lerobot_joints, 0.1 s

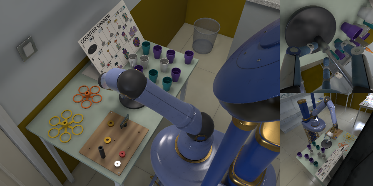R joints -30 42 -40 110 -19 43 114, 464 -157 82, -13 -61 -78, -17 -76 62, 50, tips 0 -33 147, 28 16 146, -28 16 146. Torso joints 528. Base. Camera -27 550 1156, 33 -51 -79, -86 -51 -2
{"j1.pos": -30.4, "j2.pos": 42.0, "j3.pos": -39.7, "j4.pos": 110.4, "j5.pos": -18.6, "j6.pos": 43.2, "j7.pos": 113.9, "grip.pos": 35, "thumb_x.pos": 0.0, "thumb_y.pos": -33.2, "thumb_z.pos": 146.5, "index_x.pos": 28.4, "index_y.pos": 16.4, "index_z.pos": 146.4, "middle_x.pos": -28.4, "middle_y.pos": 16.5, "middle_z.pos": 146.2, "t1.pos": 528.3, "forward.pos": 0.0, "left.pos": 0.0, "turn_left.pos": 0.0}

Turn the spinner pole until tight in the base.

{"j1.pos": -29.7, "j2.pos": 44.6, "j3.pos": -38.8, "j4.pos": 110.8, "j5.pos": -17.8, "j6.pos": 40.2, "j7.pos": 114.8, "grip.pos": 35, "thumb_x.pos": 0.0, "thumb_y.pos": -32.6, "thumb_z.pos": 146.5, "index_x.pos": 28.5, "index_y.pos": 16.5, "index_z.pos": 146.3, "middle_x.pos": -27.9, "middle_y.pos": 16.8, "middle_z.pos": 145.9, "t1.pos": 528.4, "forward.pos": 0.0, "left.pos": 0.1, "turn_left.pos": 0.0}
